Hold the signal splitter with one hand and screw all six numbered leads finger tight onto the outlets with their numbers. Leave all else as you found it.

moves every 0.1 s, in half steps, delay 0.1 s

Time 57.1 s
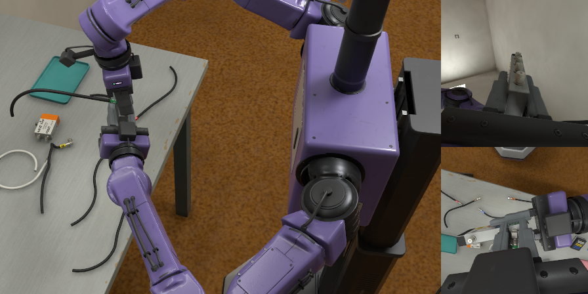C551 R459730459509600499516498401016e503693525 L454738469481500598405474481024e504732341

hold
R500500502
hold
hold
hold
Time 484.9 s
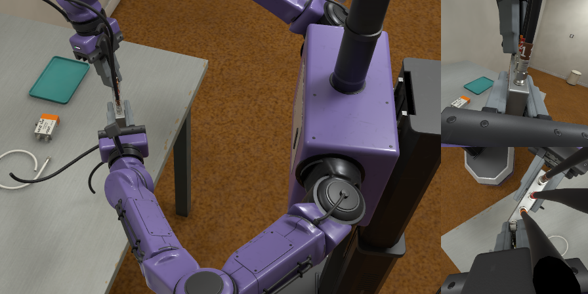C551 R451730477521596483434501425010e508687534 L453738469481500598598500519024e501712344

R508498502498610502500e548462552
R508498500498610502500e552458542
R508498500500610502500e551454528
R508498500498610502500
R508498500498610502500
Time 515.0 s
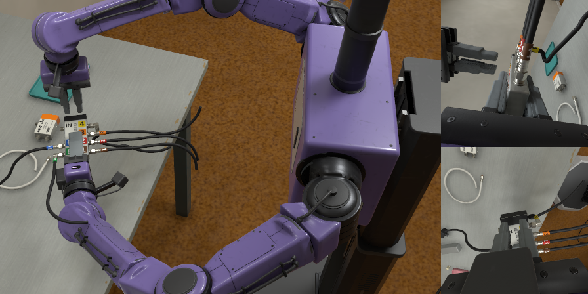C551 R426752477500600500598500518017e506688503 L428761464481500598500600500024e494729354

hold
hold
hold
hold
hold
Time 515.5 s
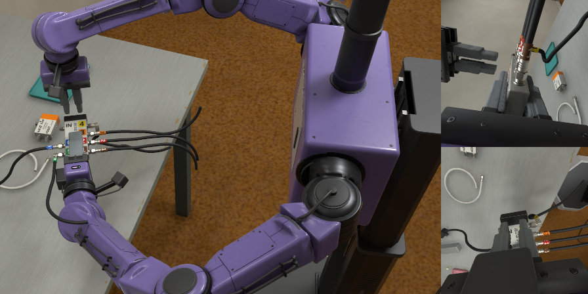C551 R426752477500600500598500518017e506688503 L428761464481500598500600500024e494729354

hold
hold
hold
hold
hold
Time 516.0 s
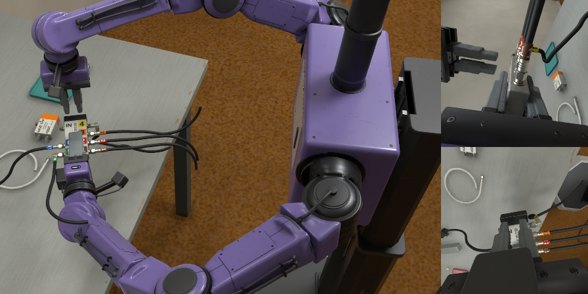C551 R426752477500600500598500518017e506688503 L428761464481500598500600500024e494729354

hold
hold
hold
hold
hold
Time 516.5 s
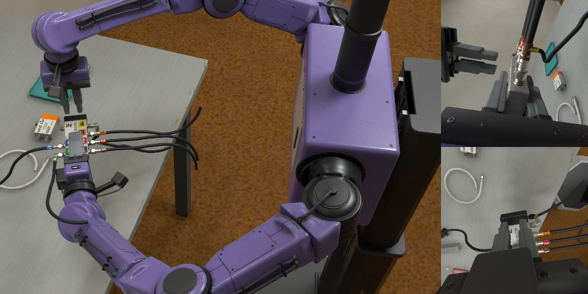C551 R426752477500600500598500518017e506688503 L428761464481500598500600500024e494729354

hold
hold
hold
R502502500500500500540
R500504500500502502540
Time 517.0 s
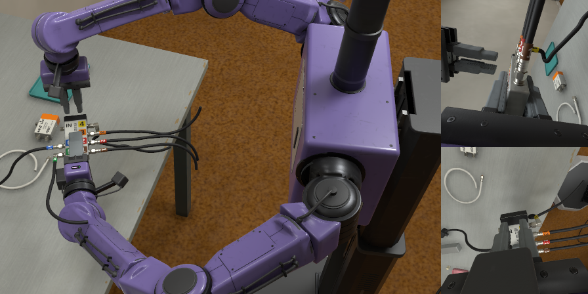C551 R426752477500600500598500518017e506688503 L428761464481500598500600500024e494729354

R500510500502502502525
R500518500
R500532500
R500542500
R500542500
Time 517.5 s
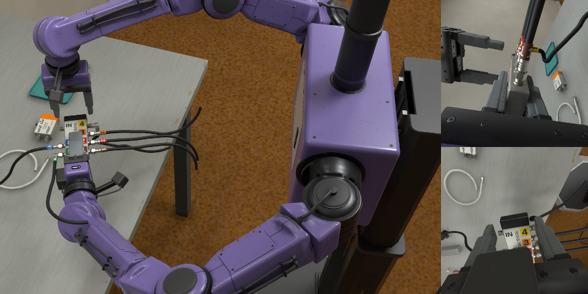C551 R426755477499600501598500517062e506688502 L428761464481500598500600500024e494729354

R500536502
hold
R502510500
hold
hold
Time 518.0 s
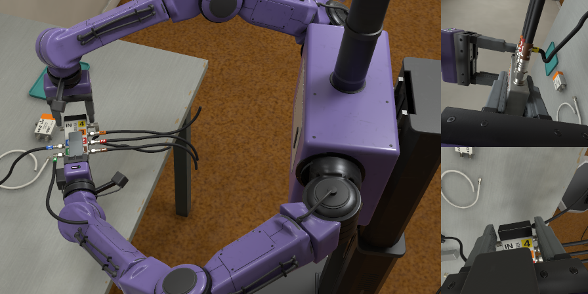C551 R426761477499600501598500517062e505690502 L428761464481500598500600500024e494729354

hold
hold
R500498500500500500460
R500498500500500500460
R502498500500500500460
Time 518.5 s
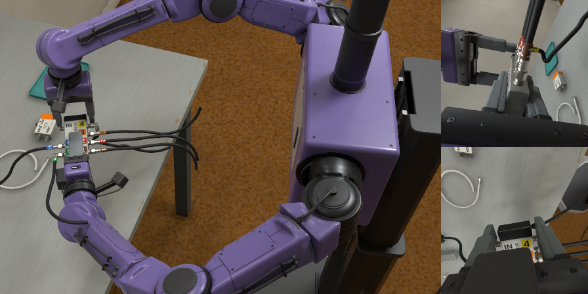C551 R426762477499600501598500517061e505690502 L428761464481500598500600500024e494729354

R502500500500500500490
R502500500500500500490
R502500500500500500490
hold
hold
